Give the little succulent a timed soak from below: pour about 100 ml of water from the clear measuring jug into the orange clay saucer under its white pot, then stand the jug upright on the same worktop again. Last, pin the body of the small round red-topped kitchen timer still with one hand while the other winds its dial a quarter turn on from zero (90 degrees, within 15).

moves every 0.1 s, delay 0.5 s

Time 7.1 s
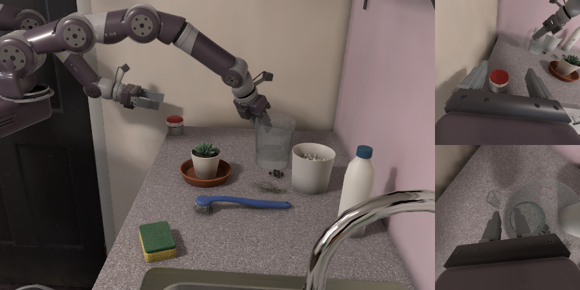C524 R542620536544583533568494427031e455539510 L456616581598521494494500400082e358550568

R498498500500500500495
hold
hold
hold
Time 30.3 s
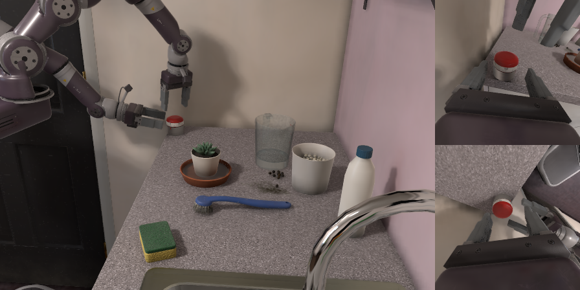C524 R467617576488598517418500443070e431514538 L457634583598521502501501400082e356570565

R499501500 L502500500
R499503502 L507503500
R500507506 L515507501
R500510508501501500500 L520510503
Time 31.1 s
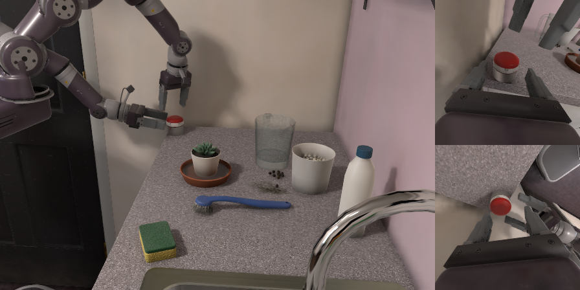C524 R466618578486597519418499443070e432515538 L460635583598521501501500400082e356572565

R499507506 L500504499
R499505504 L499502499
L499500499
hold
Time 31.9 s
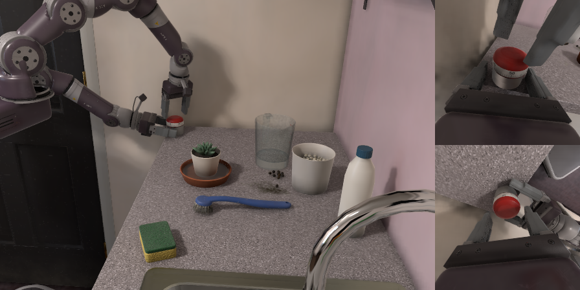C524 R467628585486597521417500444070e434523543 L469642584598521501501500400082e358591564

hold
L497498499
hold
hold
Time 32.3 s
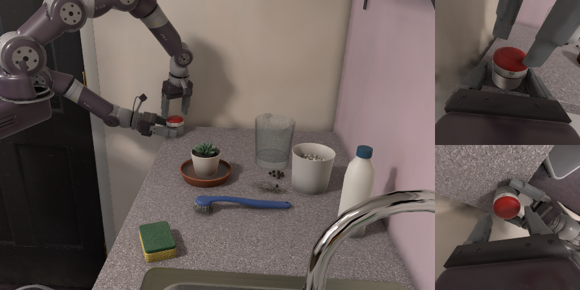C524 R467628585486597521417501444070e434523543 L469642584598521501501500400082e358591564

hold
L498498499500500499460
L498498499500500499460
L498498499500500500460
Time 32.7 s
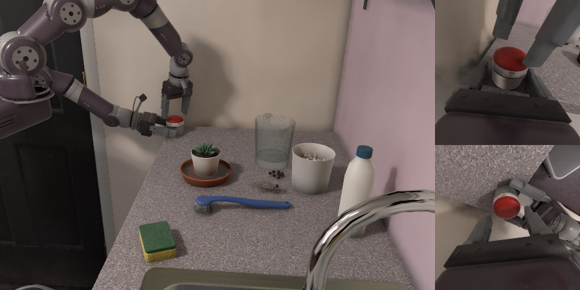C524 R467628585486597521417501444070e434523543 L469642584598521501501500400082e358591564

L498498499500500500490
L498498499500500500490
L498498499500500500490
hold
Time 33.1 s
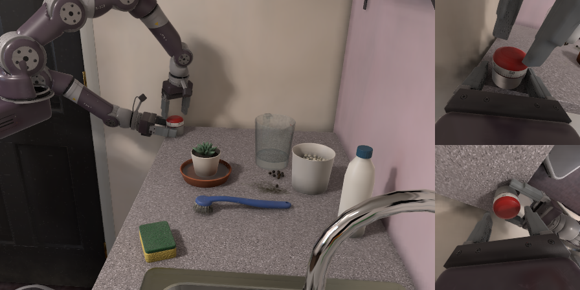C524 R467628585486597521417501444070e434523543 L469642584598520501501500400064e358591564

hold
hold
hold
R499501500
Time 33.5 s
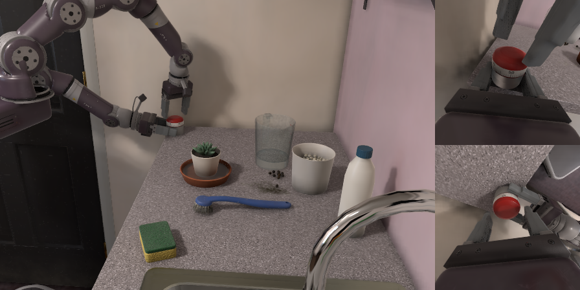C524 R467628585486597521417501444070e434523543 L469642584598521501501500400060e358591564

R499504500
R499507499
R498509499
R498509499
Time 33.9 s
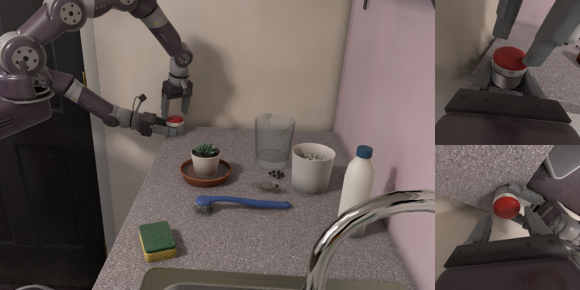C524 R467628585486597521417501444070e434523543 L469642584598521501501500400060e358591564

R499509499
R499506499500500499500
R499503499
hold
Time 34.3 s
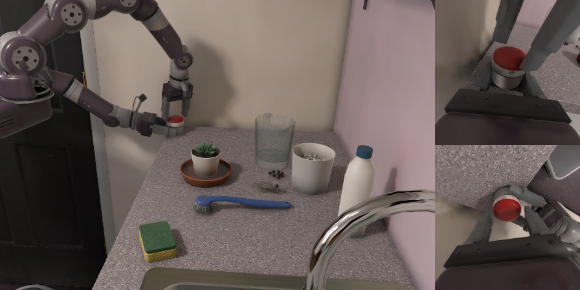C524 R467630585486597521417501444070e435525544 L469642584598521501501500400060e358591564

hold
hold
R499499500500500500460
R499499500500500500460
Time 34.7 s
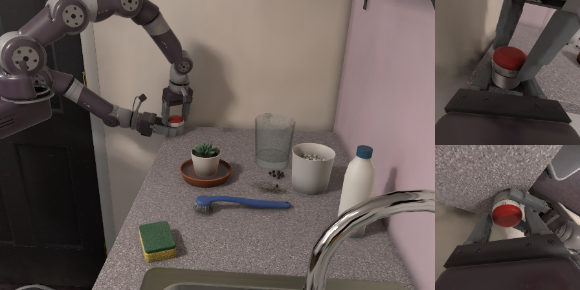C524 R467634585486597521417501444070e436528545 L469642584598521501501500400060e358591564

R498499499500500500460
R498499499500500500490
R498499499500500500490
R498499499500500500490
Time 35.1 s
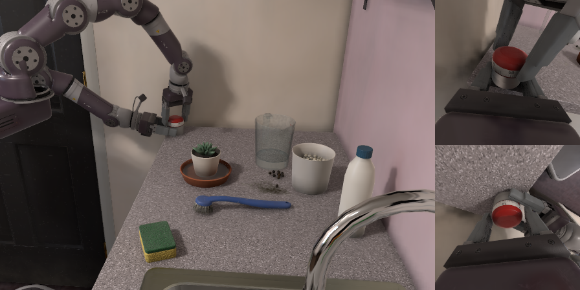C524 R467634585487597521417501444070e436528545 L469642584598521501501500400060e358591564

hold
hold
hold
hold
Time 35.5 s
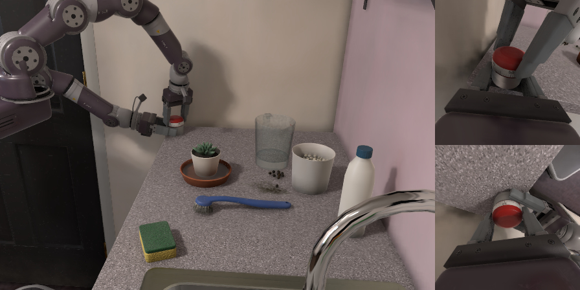C524 R467634585487597521417501444060e436528545 L469642584598521501501500400060e358591564

R498499499500503500500
R498499499500506500500
R498499499499511500500
R499499499499516500500
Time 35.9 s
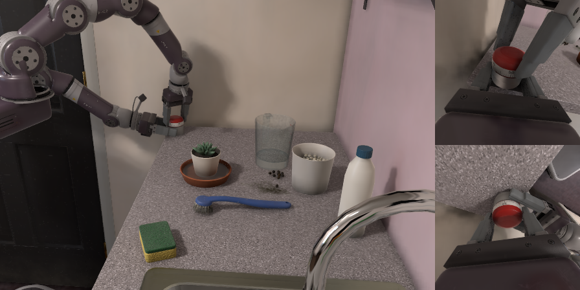C524 R467634585487597521417501444060e436528545 L469642584598521501501500400060e358591564

R499499499500518500500
R499499499500519501500
R498499499500520501500
R498499500499520500500
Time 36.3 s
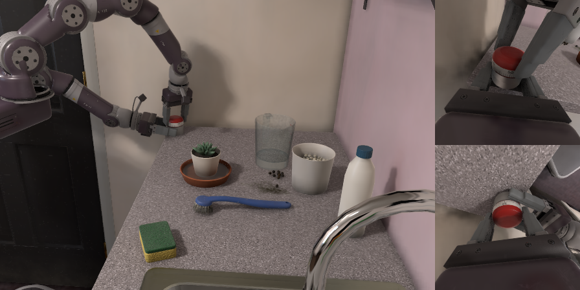C524 R467634585488597522414501449060e436527544 L468642584598521501501500400060e358591564

R498499499499519500500
R498499499500519501500
R498499499500519501500
R498499499500519501500
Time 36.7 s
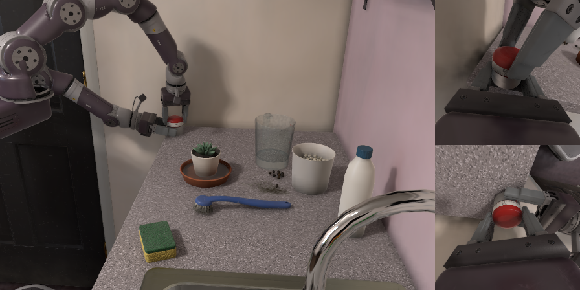C524 R467634585493597524405501470060e434526544 L468642584598521501501500400060e358590564

R498499499500519501500
R498499499500520501500
R498499499500520501500
R497499499500519501500
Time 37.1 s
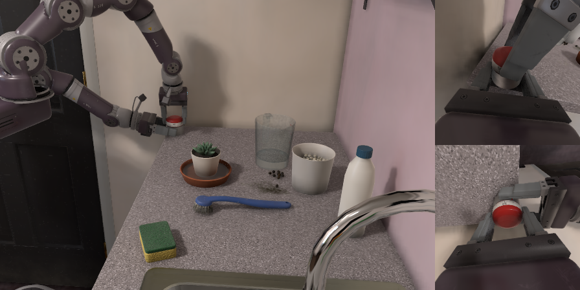C524 R467634585501597525400501502060e433524544 L468642584598521501501500400060e358590564

R497499499500519501500
R497499499500519501500
R497499499500519501500
R497499499500519501500
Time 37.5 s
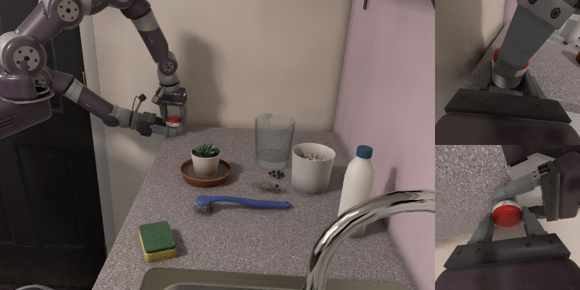C524 R467634585507597525404501526060e431522545 L468642584598521501501500400060e358590564

R497499499500519501500
R497499499500519501500
R497499499500519501500
R497499499500518501500
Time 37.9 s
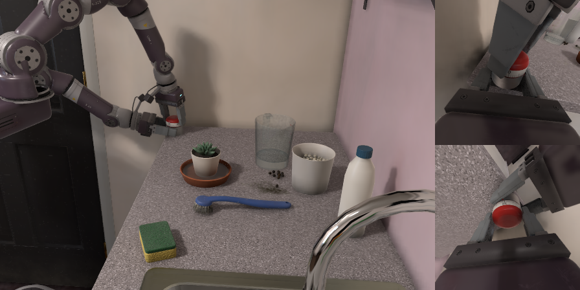C524 R468634585515597521417500555060e429521547 L468642584598521501501501400060e358591564

R497499499500514501500
R497499499500508501500
R497499499500504501500
hold
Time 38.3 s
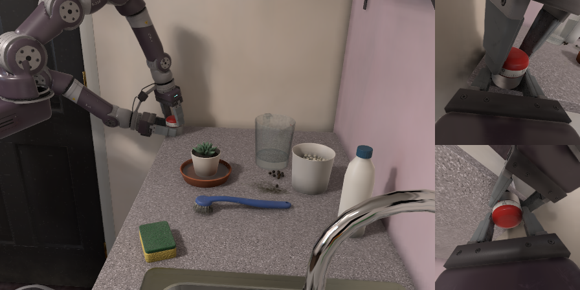C524 R468634585520597517435500576060e428520549 L468642584598521501501501400060e358591564

hold
hold
R499499499500500500500 L498498499500500500500
hold
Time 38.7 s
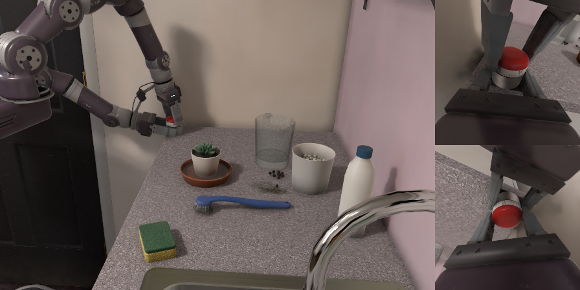C524 R468634585522597513449500586060e427521550 L468642584598521501501501400060e358590564

hold
hold
hold
hold
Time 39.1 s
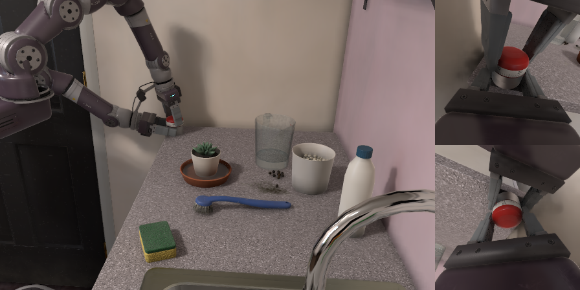C524 R468634585522597513450500587060e427521551 L468642584598521501501501400060e358591564

hold
hold
R498499499500500500520 L498498499500500500523
hold
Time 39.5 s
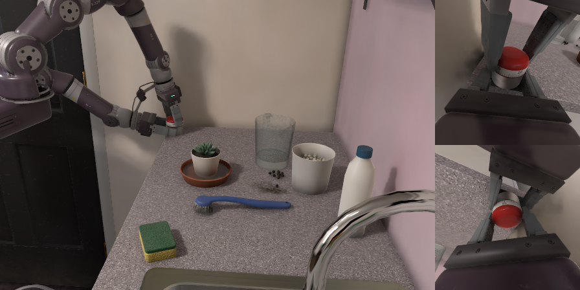C524 R468634585521597513450499587060e427521550 L468642584598521501501501400060e358590564

hold
R499498500
hold
hold
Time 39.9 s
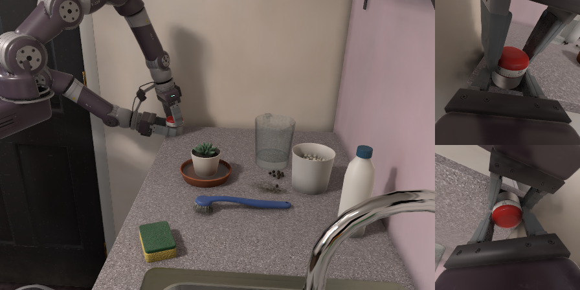C524 R468634585521597513450499587060e427521550 L468642584598521501501501400060e358590564

hold
R498496499
R497491499
R497482499500499500500 L496498499
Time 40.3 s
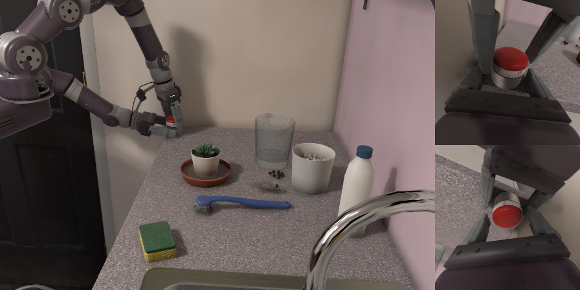C524 R468634585521597513450499587080e427521550 L468642584598521501501501400083e358590564

R498472498 L492496499
R500465494 L485492499499500499500
R501463488 L477489499
R502466486 L471486498
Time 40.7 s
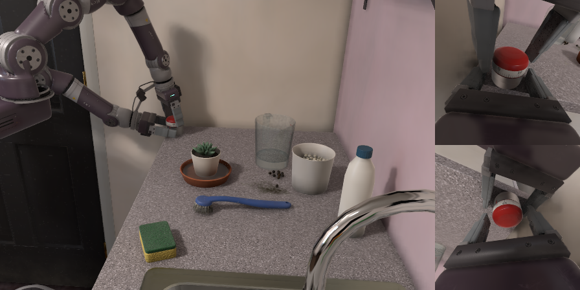C524 R467633585521597513450499587080e427520550 L468642584598521501501501400083e358590564

R501470486e497490491 L469484497e487469500
R501477489e495488489 L471485497e483477498
R500484492e497492492 L474486497e483482497
R499492496e499497497 L480489497e486488498
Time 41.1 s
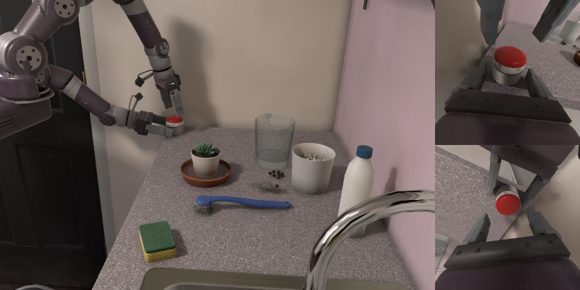C524 R467624584521597513450499586080e424513547 L465641584598521501501500400083e357586565

Re500500500 L487493498e490494498
L493495500e494498499
R499499499
hold
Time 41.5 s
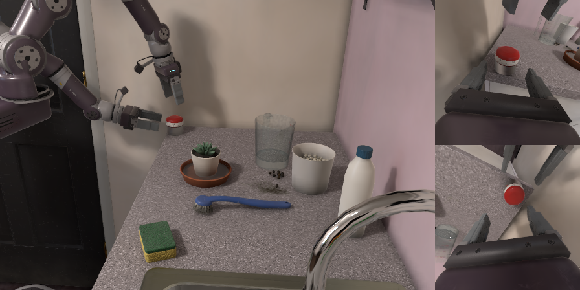C524 R469610578521597513450499586080e420504540 L452635583598521502502500400083e352573565

hold
hold
L499499499
hold
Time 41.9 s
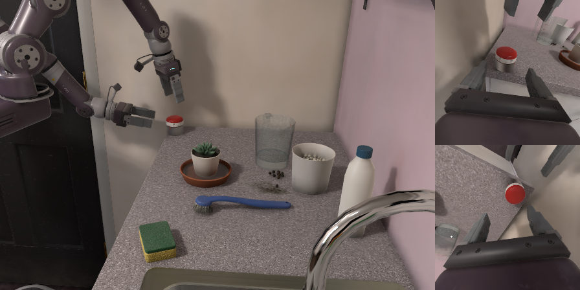C524 R469609578521597513450500586080e420503539 L448633583598521501501500400083e348569564

hold
hold
hold
hold
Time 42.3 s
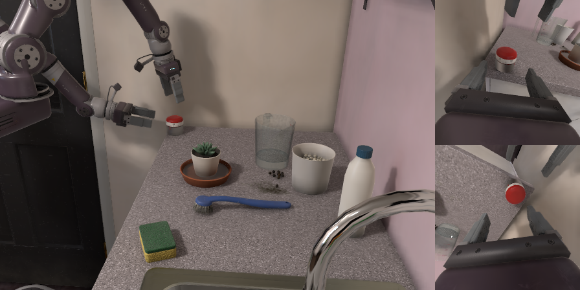C524 R469609578521597513450500586080e420503539 L448632583598521501501500400083e347569564

hold
hold
hold
hold
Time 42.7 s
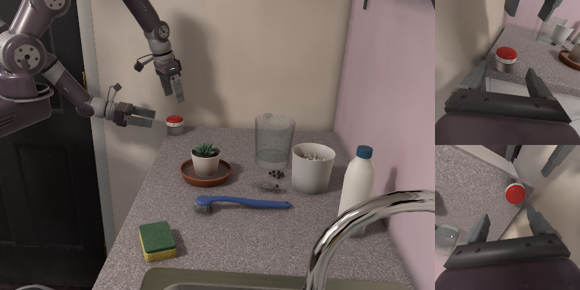C524 R469609578521597513450500586080e420503539 L448632583598521501501500400083e347569564

hold
hold
hold
hold
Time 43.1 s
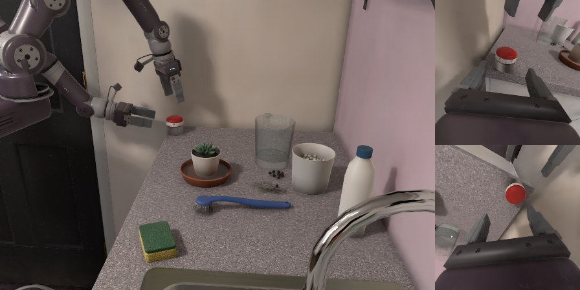C524 R469609578521597513450500586080e420503539 L448632583598521501501500400083e347569564

hold
hold
